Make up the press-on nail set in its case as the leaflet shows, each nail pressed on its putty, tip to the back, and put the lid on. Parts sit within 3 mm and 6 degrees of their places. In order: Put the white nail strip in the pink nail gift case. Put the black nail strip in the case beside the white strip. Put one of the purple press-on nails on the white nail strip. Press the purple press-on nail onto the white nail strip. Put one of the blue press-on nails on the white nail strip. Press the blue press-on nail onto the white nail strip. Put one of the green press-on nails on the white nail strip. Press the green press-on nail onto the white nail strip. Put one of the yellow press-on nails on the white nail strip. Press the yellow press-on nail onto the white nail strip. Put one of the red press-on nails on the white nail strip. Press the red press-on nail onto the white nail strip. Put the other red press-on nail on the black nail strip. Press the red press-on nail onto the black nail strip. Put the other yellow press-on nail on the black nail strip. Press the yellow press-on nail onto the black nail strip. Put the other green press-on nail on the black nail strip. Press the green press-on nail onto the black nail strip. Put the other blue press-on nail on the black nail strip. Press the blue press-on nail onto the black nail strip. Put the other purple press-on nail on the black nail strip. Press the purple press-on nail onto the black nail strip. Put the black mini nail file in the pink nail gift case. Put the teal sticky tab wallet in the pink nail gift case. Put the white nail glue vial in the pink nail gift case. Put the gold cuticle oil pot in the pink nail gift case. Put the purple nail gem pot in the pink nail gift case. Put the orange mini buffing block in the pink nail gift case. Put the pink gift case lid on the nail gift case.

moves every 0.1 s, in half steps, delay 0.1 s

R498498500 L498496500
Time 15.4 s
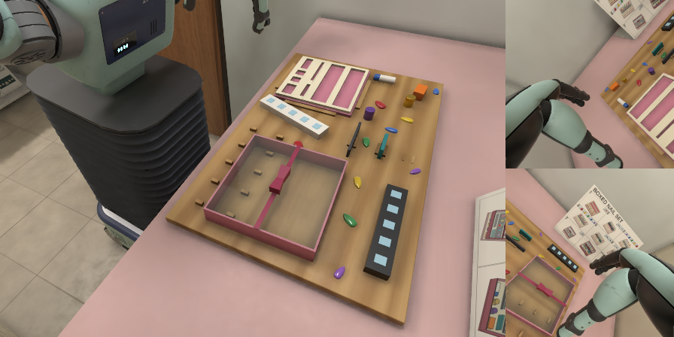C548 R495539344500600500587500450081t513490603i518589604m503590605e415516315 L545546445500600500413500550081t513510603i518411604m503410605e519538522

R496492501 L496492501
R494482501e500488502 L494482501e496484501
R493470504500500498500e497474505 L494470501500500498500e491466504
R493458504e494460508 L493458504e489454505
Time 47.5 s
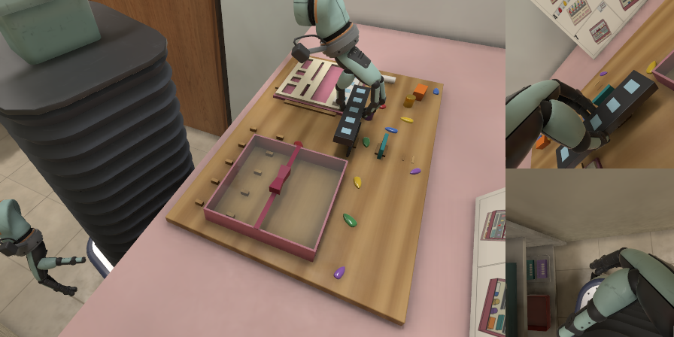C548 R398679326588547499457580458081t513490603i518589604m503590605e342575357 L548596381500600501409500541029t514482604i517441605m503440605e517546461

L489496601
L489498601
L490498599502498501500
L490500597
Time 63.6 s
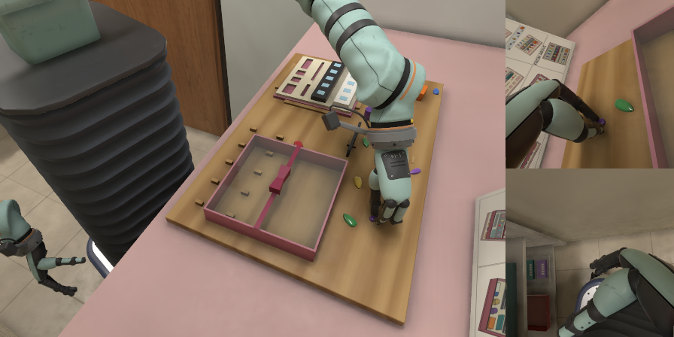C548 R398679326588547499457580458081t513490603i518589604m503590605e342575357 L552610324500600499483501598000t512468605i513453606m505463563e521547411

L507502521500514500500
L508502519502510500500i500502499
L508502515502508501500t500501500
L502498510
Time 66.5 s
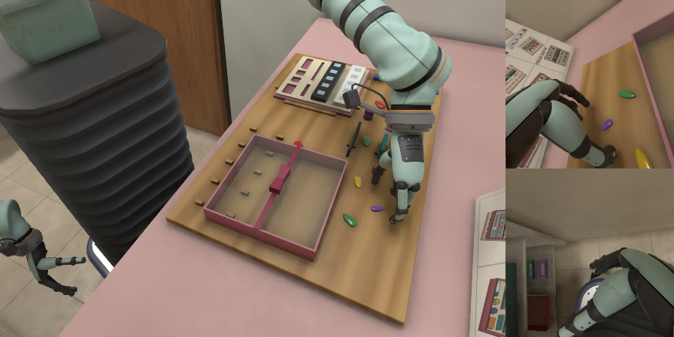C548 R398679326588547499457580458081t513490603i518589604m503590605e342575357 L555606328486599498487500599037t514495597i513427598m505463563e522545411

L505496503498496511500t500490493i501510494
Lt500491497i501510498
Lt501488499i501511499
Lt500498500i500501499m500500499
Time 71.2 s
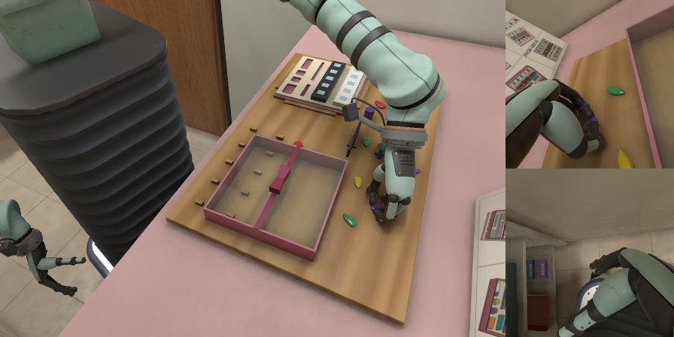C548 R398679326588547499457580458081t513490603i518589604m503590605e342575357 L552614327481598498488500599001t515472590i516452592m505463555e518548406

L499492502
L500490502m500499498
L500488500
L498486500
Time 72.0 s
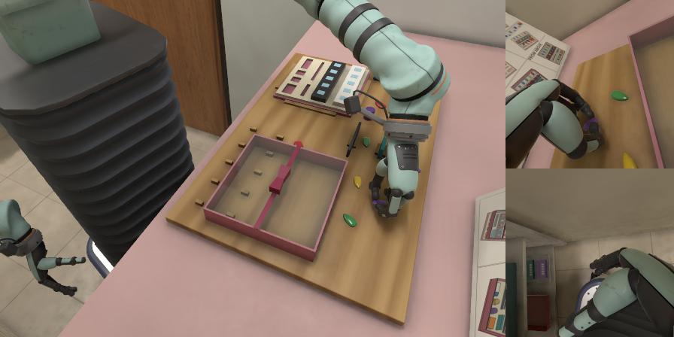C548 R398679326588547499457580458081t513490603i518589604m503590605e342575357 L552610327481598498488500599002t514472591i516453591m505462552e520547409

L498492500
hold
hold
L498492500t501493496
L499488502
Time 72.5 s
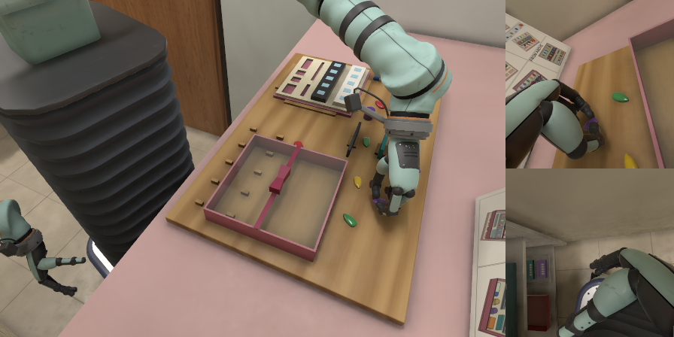C548 R398679326588547499457580458081t513490603i518589604m503590605e342575357 L552609327481598498488500599002t514472591i516453591m505462552e520547409

L499486502
L499484504
L499484506502502500500
L500486508
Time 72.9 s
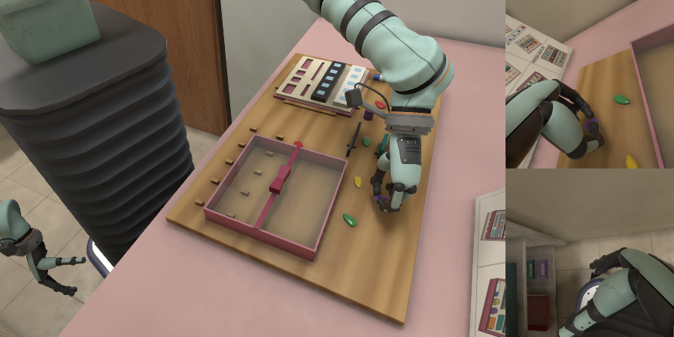C548 R398679326588547499457580458081t513490603i518589604m503590605e342575357 L552606328481598499488499599002t514472591i516453591m505462552e521546411

L500488510e509490512
L499490515502502500500
L499490515
L500492516502502500500
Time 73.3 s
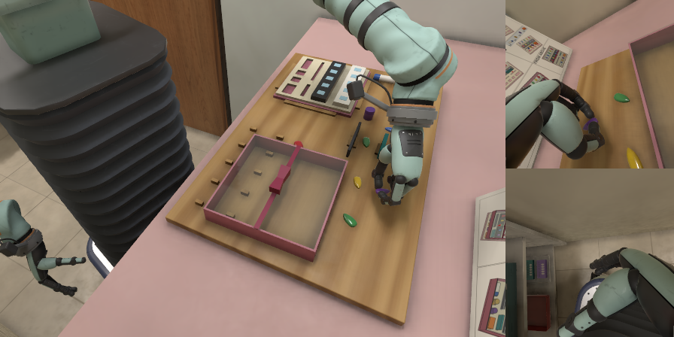C548 R398679326588547499457580458081t513490603i518589604m503590605e342575357 L553604331482598500489498599002t514472591i516453591m505462552e523544414

L500492516502504500500
L500492516
L500492518502502500500
L500494518502502500500
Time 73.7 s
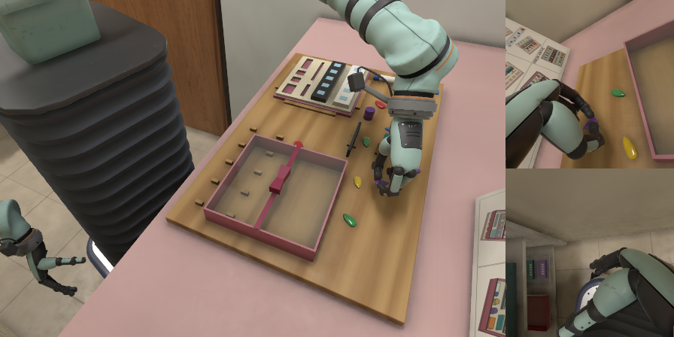C548 R398679326588547499457580458081t513490603i518589604m503590605e342575357 L553604334482598502491497600002t514472591i516453591m505462552e524544417

L501496520502504500500
L501494520502504500500
L498494519502502500500
L499496521502502500500
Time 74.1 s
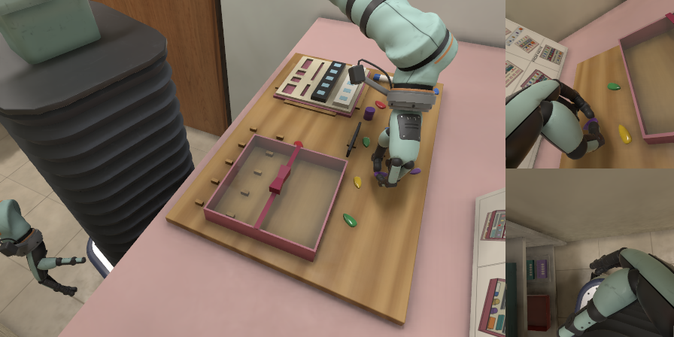C548 R398679326588547499457580458081t513490603i518589604m503590605e342575357 L553603338483598504494495600002t514472591i516453591m505462552e525543421

L501496522502504500500
L501496520502504500500
L501496520502504500500
L501496522504504499500
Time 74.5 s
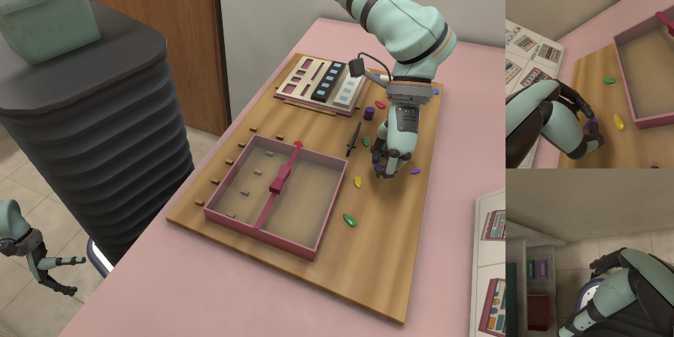C548 R398679326588547499457580458081t513490603i518589604m503590605e342575357 L554603342483598505496494600002t514472591i516453591m505462552e525543424

L499498523
L499498521502502500500
L501496520502504500500
L501496522502504500500
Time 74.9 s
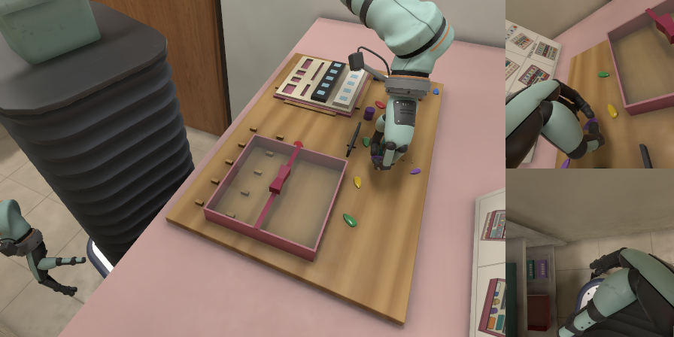C548 R398679326588547499457580458081t513490603i518589604m503590605e342575357 L554603348484598508499492600002t514472591i516453591m505462552e526543427

L501496522502504500500
L499496523502504500500
L499496523502504500500
L501496522502504500500
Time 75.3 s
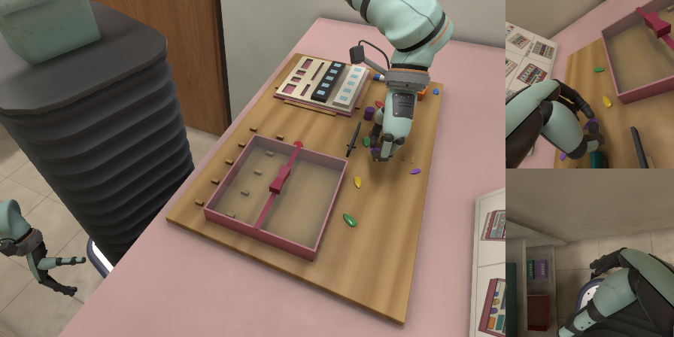C548 R398679326588547499457580458081t513490603i518589604m503590605e342575357 L555603353485598510502490600002t514472591i516453591m505462552e526542431

L501496522
L501498520502504500500t502493496i500505498
L501498522
L501496522502504500500
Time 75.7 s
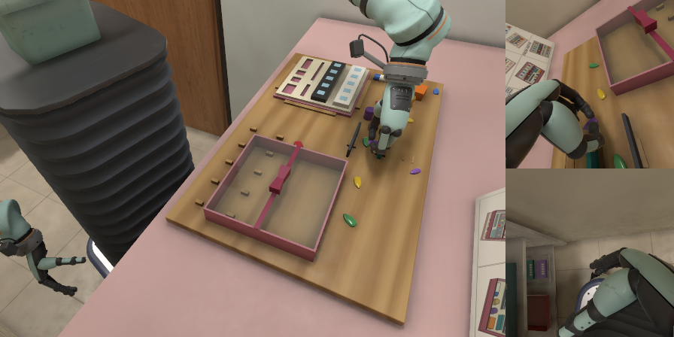C548 R398679326588547499457580458081t513490603i518589604m503590605e342575357 L555603357485598511504489599002t515472591i515453592m505462552e526542434

L499496523
L499496523502504501500
L502496524502504501500
L501496522500504500500
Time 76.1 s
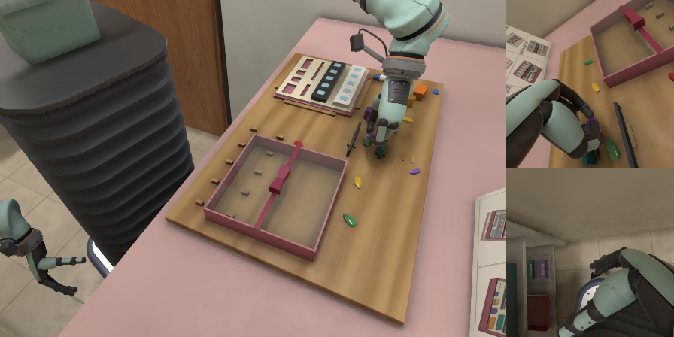C548 R398679326588547499457580458081t513490603i518589604m503590605e342575357 L556603362485598513507488599001t515471590i515452593m505462552e526541438

L499496523500504500500
L499496523502504500500
L501498522502504500500
L501498522500504500500
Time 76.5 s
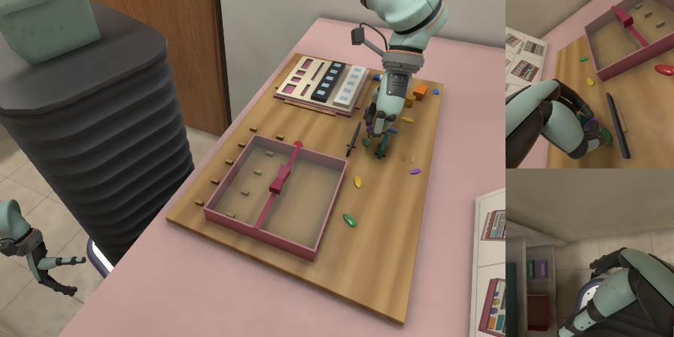C548 R398679326588547499457580458081t513490603i518589604m503590605e342575357 L556603367486598514510487599001t516471590i515452593m505462552e526541441

L501496522500504500500
L499496523502504500500
L499496523502504501500t500494498i502506496
L501496522500504502500
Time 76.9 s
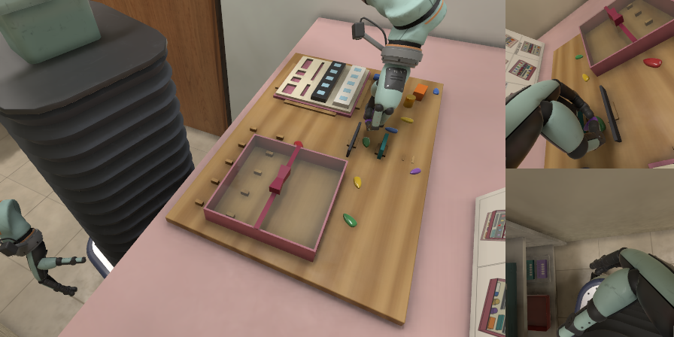C548 R398679326588547499457580458081t513490603i518589604m503590605e342575357 L557603372486598515513487598001t515471590i515452593m505462552e526540444

L501496522500504500500
L501496522t500494497i500507496
L501496522500502500500
L499498521500504502500
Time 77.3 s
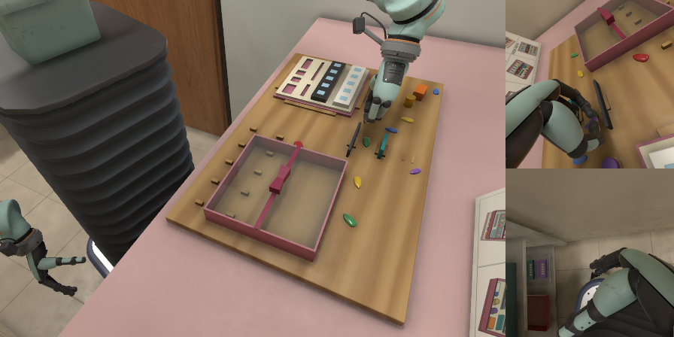C548 R398679326588547499457580458081t513490603i518589604m503590605e342575357 L557603377486598515515487598000t515468589i516456590m505462552e525539448

L499498521500504500500t500497499i500503499
L501496520500504500500t500501502i500499502m500501510
L501496512t500498502i500500502
Lt500497502
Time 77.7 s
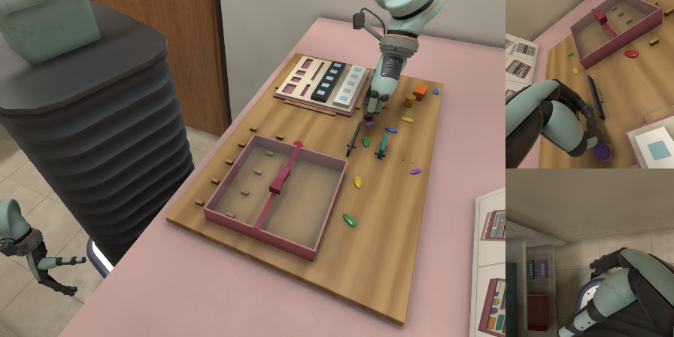C548 R398679326588547499457580458081t513490603i518589604m503590605e342575357 L558603381486598516518487598000t515468589i516457591m506464557e525539450

Lt500496500
L498492500500498498500t500499499i500502499
L498480500497488497500t500498498i500503498m500500498
L498466500494478493500m500500497
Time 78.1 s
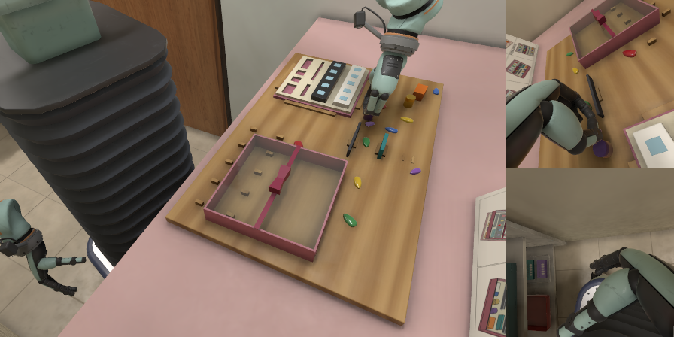C548 R398679326588547499457580458081t513490603i518589604m503590605e342575357 L558602381487598514514488598000t515466590i516457591m505463562e525538452

L499454502491468490500
L497450505489462488500m500500498
L497448503489460488500m500500498
L496452501491462488500
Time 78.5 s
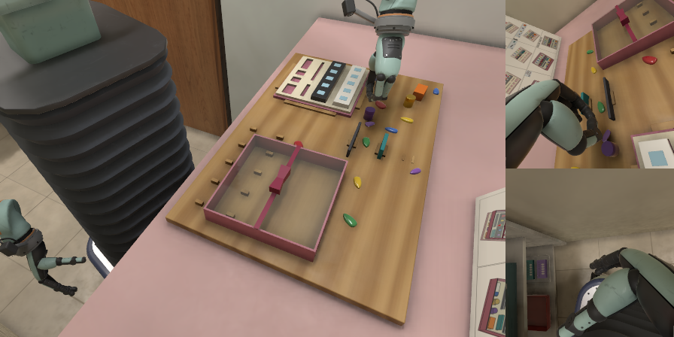C548 R398679326588547499457580458081t513490603i518589604m503590605e342575357 L558592382493600505486494599000t515466590i516457591m506463559e523531463

L496460499493470489500
L496468499494478493500
L498478499497484495500
L498486499499490496500t500499499
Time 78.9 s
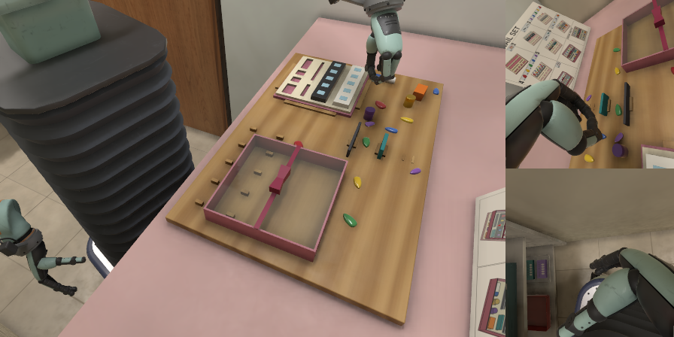C548 R398679326588547499457580458081t513490603i518589604m503590605e342575357 L558585381499600500468500595000t515466590i516457591m506463558e522526468

L498492499500496498500
hold
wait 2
Li500501499
hold
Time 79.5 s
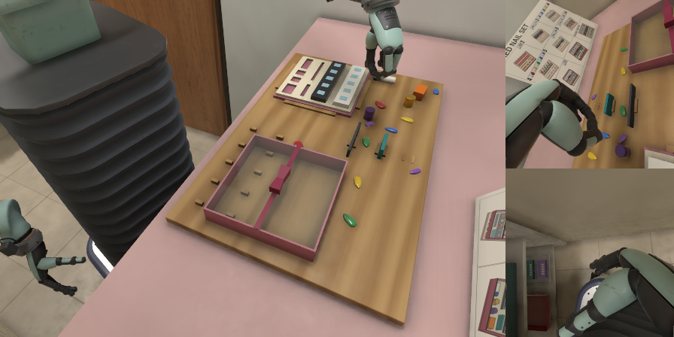C548 R398679326588547499457580458081t513490603i518589604m503590605e342575357 L557585381500600500466500594000t514467590i516457591m506463558e522525469

hold
Li500501500
Lt501502504i499495507
Lt500515512i497478514m500500501
Lt498532514i495465513m500501503
Lt498536510i498462505m500500504
Lt500529502i500477499
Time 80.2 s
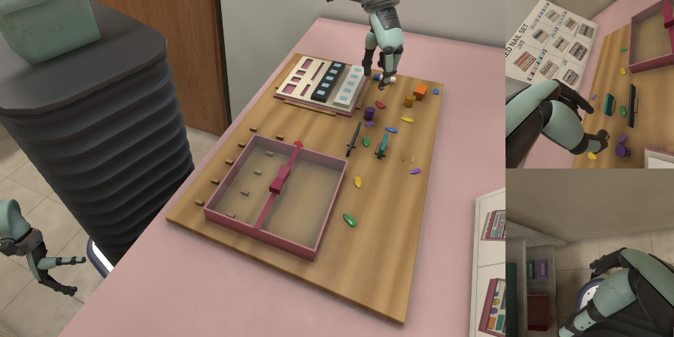C548 R398679326588547499457580458081t513490603i518589604m503590605e342575357 L557585381500600500466500594038t513494605i511423606m506464560e522525469

Lt500515498i502489497
Lt500507498i501496499
hold
hold
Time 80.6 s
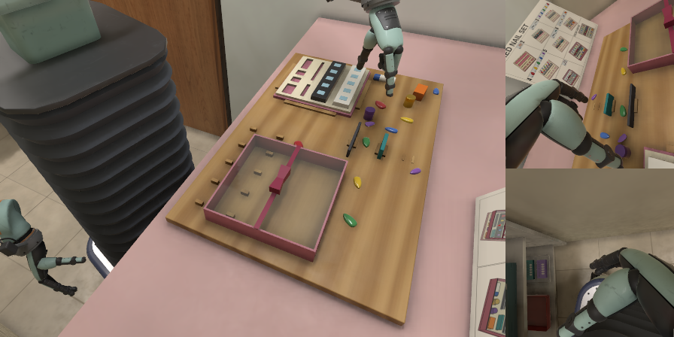C548 R398679326588547499457580458081t513490603i518589604m503590605e342575357 L557585381500600500466500594060t513510603i513411604m506463562e522525469

hold
L500500498500492500500t500492501i500503501
L500504500500482500500t500491501i500504501
L500508502500474500500t500492501i500504501
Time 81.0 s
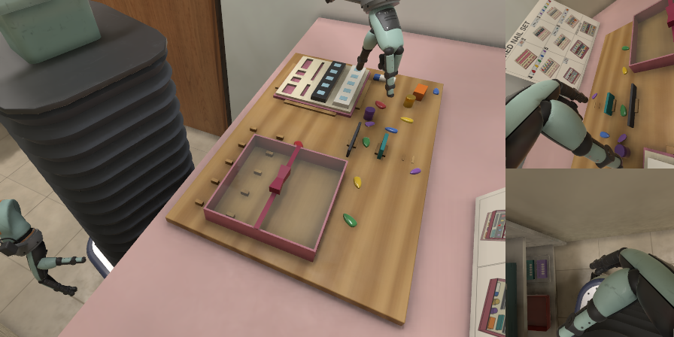C548 R398679326588547499457580458081t513490603i518589604m503590605e342575357 L558585381500600500460500592053t513504604i513414605m506463562e521526469

L500510502500466500500t499494500i499506500
L500510502500462500500t500495500i500506500
L500512502500458498500t500495500i500506500
L502514501501456498500t500494500i500506500
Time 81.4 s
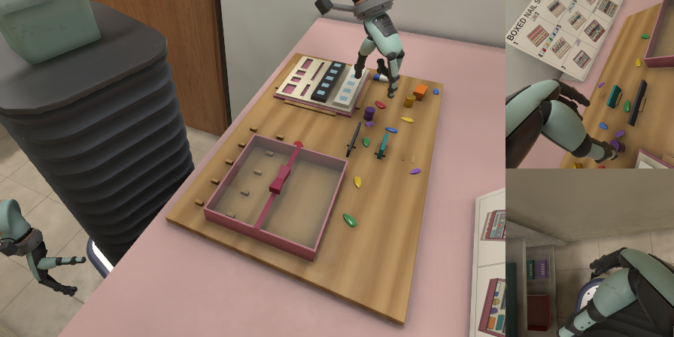C548 R398679326588547499457580458081t513490603i518589604m503590605e342575357 L558589382500600500433500574041t513497604i513422605m506463562e520529469

L502516501502452500500t500494500i500506500
L503516503500448500500i500506500
L503516503500446500500t500496500i500506500
L502518501500444500500i500506500
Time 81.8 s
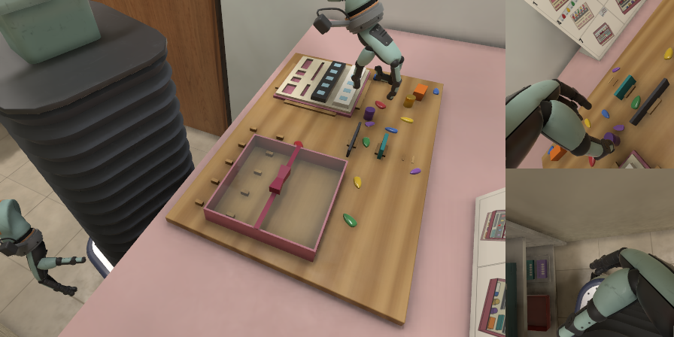C548 R398679326588547499457580458081t513490603i518589604m503590605e342575357 L559593383499600500410500543032t513491604i513430605m506463562e519537465

L502520501501440498500t500497500i500506500
L502520501501438498500t500497500i500505500
L503520503502440500500t500496500i500505500
L501520504502446500500t500496500i500505500
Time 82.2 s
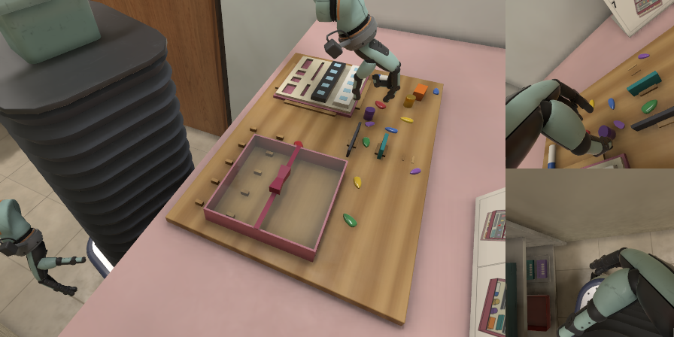C548 R398679326588547499457580458081t513490603i518589604m503590605e342575357 L560598384500600500400500499025t513487604i513436605m506463562e517548457

L500518502502454500500t500496500i500505500
L500518502500466500500t500496500i500504500
L500516500500478500500t500496500i500504500
L498508500502488500500t500496500i500504500
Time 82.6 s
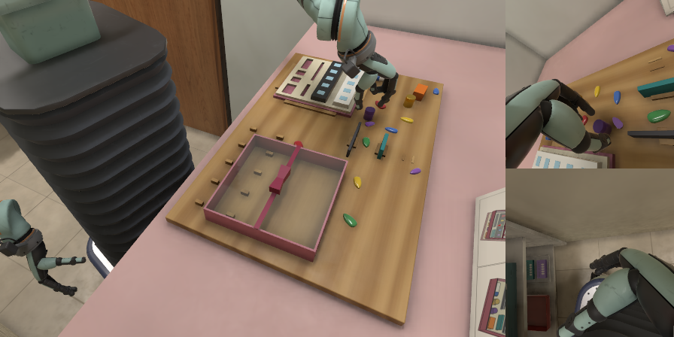C548 R398679326588547499457580458081t513490603i518589604m503590605e342575357 L561602384500600500403500476018t513483604i513441605m506463562e515554450

Lt500496500i500504500
Lt500496500i500504500
Lt500496500i500504500
Lt499495500i500504500
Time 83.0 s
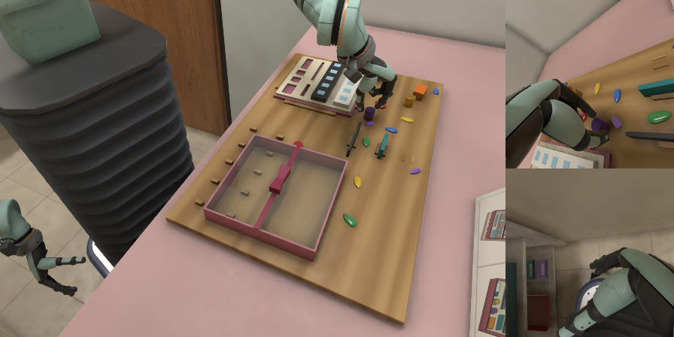C548 R398679326588547499457580458081t513490603i518589604m503590605e342575357 L561603384500600501403500475012t513479605i513445605m506463562e515555449

Lt499495500i500505500
Lt500496500i501505500
Lt500495500i500505500
Lt500495500i500504500
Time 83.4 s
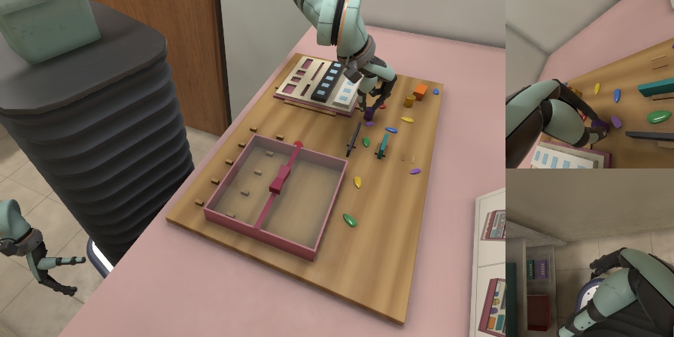C548 R398679326588547499457580458081t513490603i518589604m503590605e342575357 L561603384500600501403500475004t513474605i513451605m506463562e515555449

Lt500495500i500502500
L500498498t500498499i500503499
L503504495498506500500t500498500i500501500
L504508491498512500500t500497499i500503499
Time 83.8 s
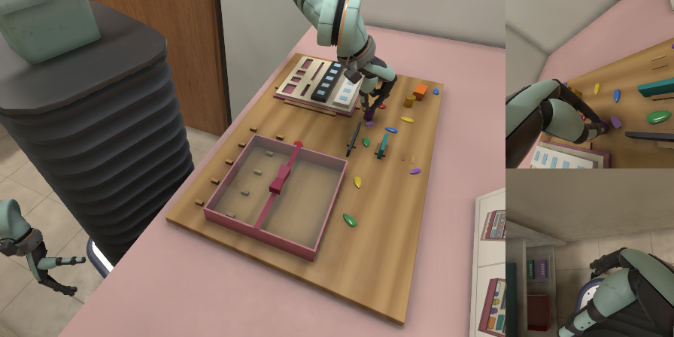C548 R398679326588547499457580458081t513490603i518589604m503590605e342575357 L561603384500600500403500477000t513469604i514454605m506463562e515555449

L504512489500514500500t501493498i501506498m500500499
L504514489500512500500t500499500i500499500m500500501
L503514493500510500500
L501516496
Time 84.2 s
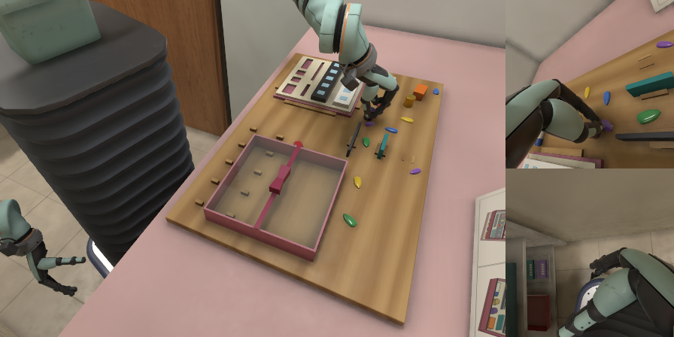C548 R398679326588547499457580458081t513490603i518589604m503590605e342575357 L562607381500600500401500486000t513467604i514455605m506463562e516554449

L500514498
L500508498498502499500
L498504500
L498504500500500500500
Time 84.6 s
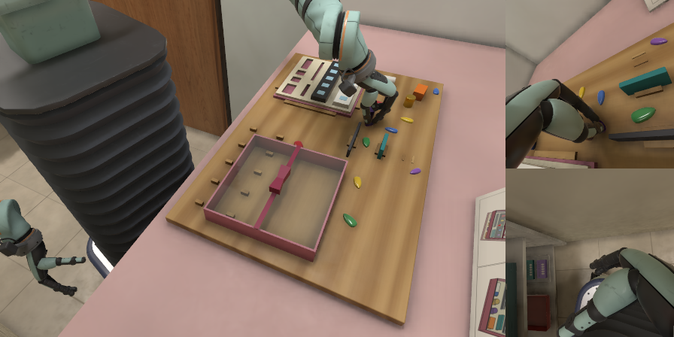C548 R398679326588547499457580458081t513490603i518589604m503590605e342575357 L562609381500600499401500487000t512467604i514454605m506463563e515555449

hold
Lt500502501
hold
L498504500500508500500
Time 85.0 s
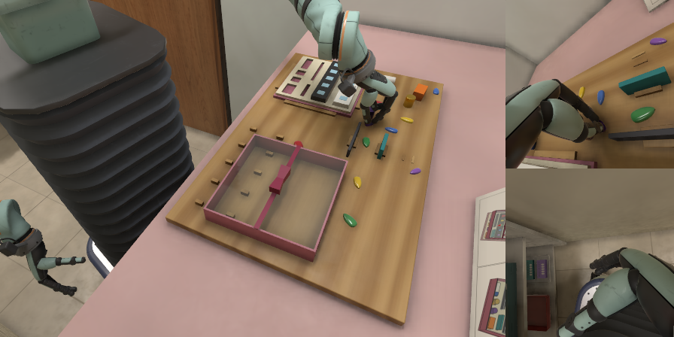C548 R398679326588547499457580458081t513490603i518589604m503590605e342575357 L562609381500600500401500487000t512467604i514454605m506463563e515555449

L498504500500516500500t501502501i500500501e508486515
L496504501500524502500
L496504501500530502500t501503501
L494504501500530500500i500499500
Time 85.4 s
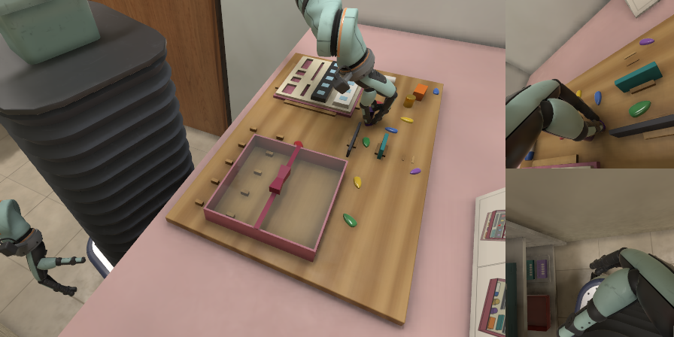C548 R398679326588547499457580458081t513490603i518589604m503590605e342575357 L562609381500600500400500504000t513466604i514454606m506463563e517551452

L490504502500530500500t500504501
L486504503500532502500t500505501
L483504506500530502500
L482498504500524500500i500501499
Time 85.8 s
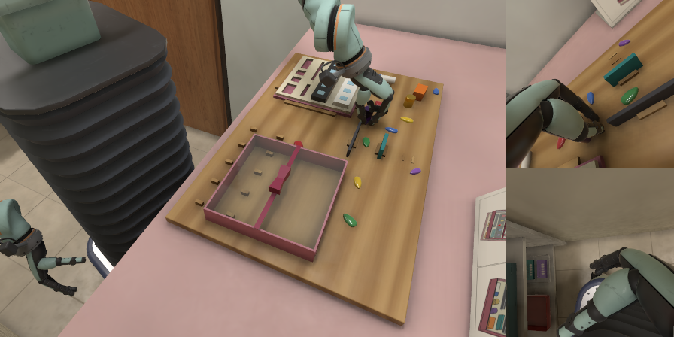C548 R398679326588547499457580458081t513490603i518589604m503590605e342575357 L559610381500600500404500527000t513470605i514452606m506463563e517548458

L481498505500516500500t500499499
L478498503498510500500
L478496501498506500500t500498499
L480496501t499499500
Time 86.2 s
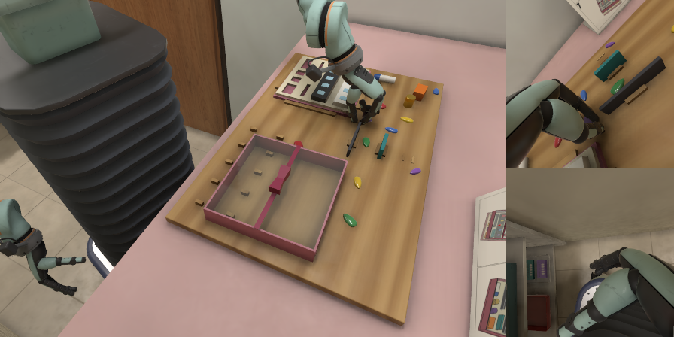C548 R398679326588547499457580458081t513490603i518589604m503590605e342575357 L555610382500600499406500535000t513468604i514454605m506463563e516546461

L482498500
L481498498500498500500
L481496496
L480496494500502500500
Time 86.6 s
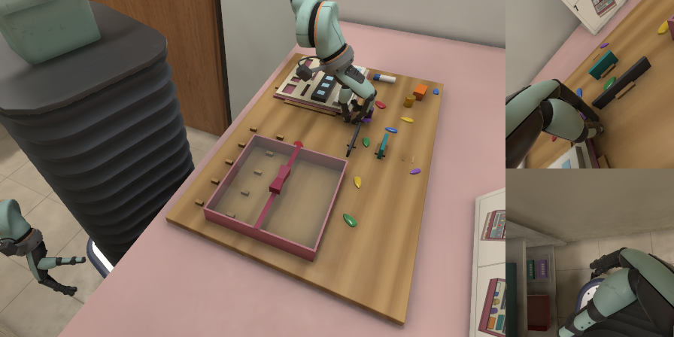C548 R398679326588547499457580458081t513490603i518589604m503590605e342575357 L551610382500600499406500535000t512468604i514454605m506463563e515548462

L480498492500506500500
L481498490500510500500
L483498488500512500500
L487496487502516500500
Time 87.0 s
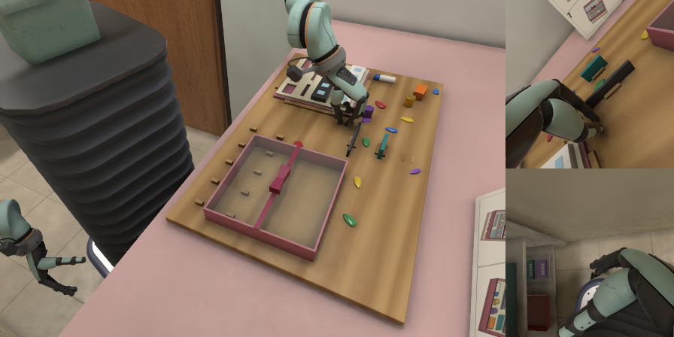C548 R398679326588547499457580458081t513490603i518589604m503590605e342575357 L547610380500600499409500541000t512468604i514454605m506463563e515548462

L486496485500520500500
L488498484500522500500e510484498
L490498484500524500500
L490496484500524502500
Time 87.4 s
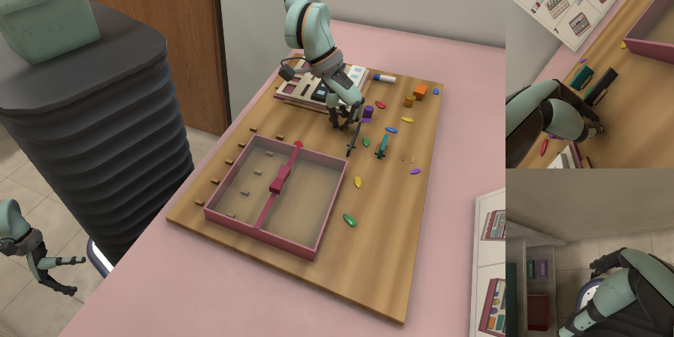C548 R398679326588547499457580458081t513490603i518589604m503590605e342575357 L544610376500600500418500557000t512468604i514454605m506463563e517546461

L488496484500524502500
L488496482500524500500
L488496482498524500500
L491498488498520500500
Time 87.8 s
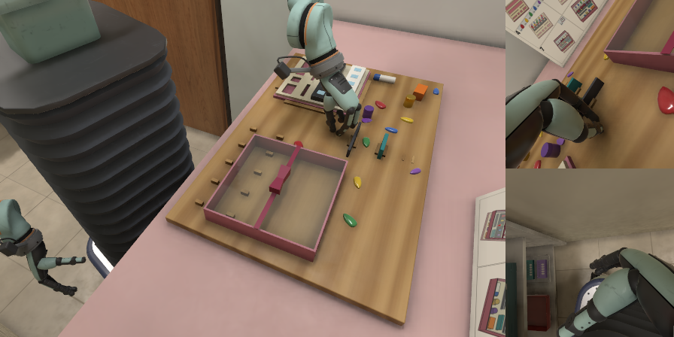C548 R398679326588547499457580458081t513490603i518589604m503590605e342575357 L542610373500600500428500570000t512468604i514454605m506463563e519543460

L494496491500512500500
L497492495500506500500
L498488499
L498482500
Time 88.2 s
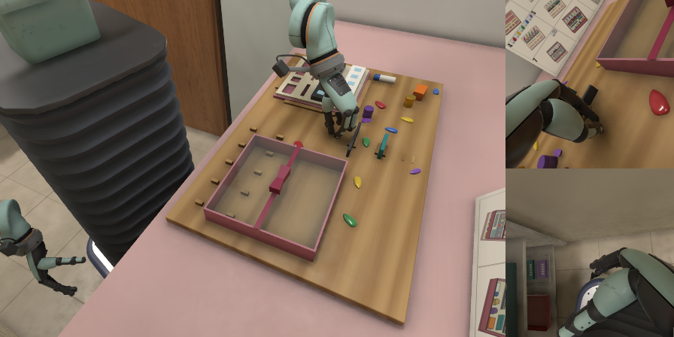C548 R398679326588547499457580458081t513490603i518589604m503590605e342575357 L542609372500600499433500574000t512468604i514454605m506463563e519542460

L498478500
L500476500
L500476500
L500484498
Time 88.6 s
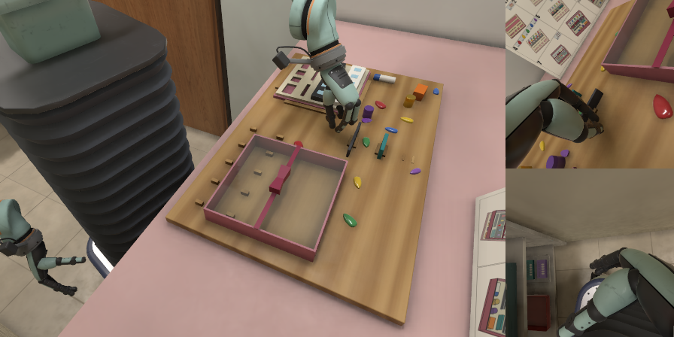C548 R398679326588547499457580458081t513490603i518589604m503590605e342575357 L542604372500600499433500574000t512468604i514454605m506463563e520540461

hold
L498496500
hold
hold
L503492503500490500500
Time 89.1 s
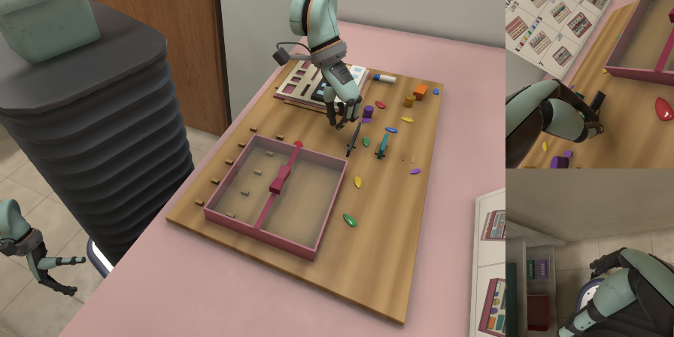C548 R398679326588547499457580458081t513490603i518589604m503590605e342575357 L542603372500600499432500573000t512468604i514454605m506463563e520539461

L510486508500478500500
L515488513502466500500
L518492516502456500500
L521496520500448500500
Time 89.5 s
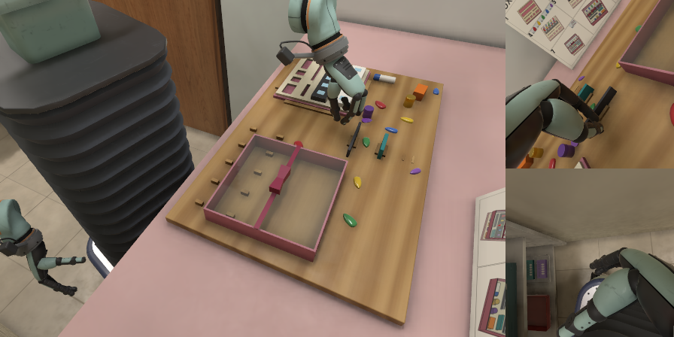C548 R398679326588547499457580458081t513490603i518589604m503590605e342575357 L546602375499600500414500551000t512468604i514454605m506463563e519542460

L523496519500446498500
L523496521501444498500e495522481
L523498521502444500500
L525498521502444500500
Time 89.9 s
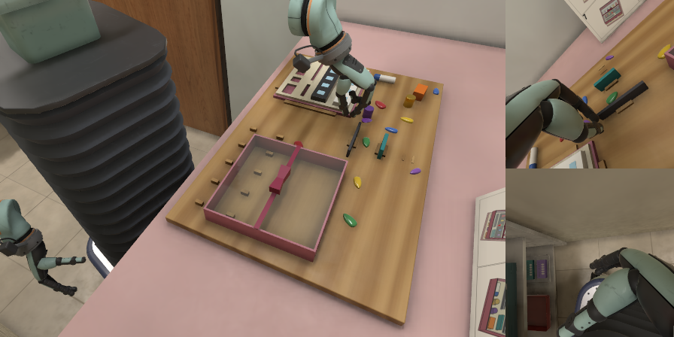C548 R398679326588547499457580458081t513490603i518589604m503590605e342575357 L550602379499600500401499517000t512468604i514454605m506463563e518547457

L525498519501446498500
L521498518501450498500
L518500516502458500500
L513506511502468500500
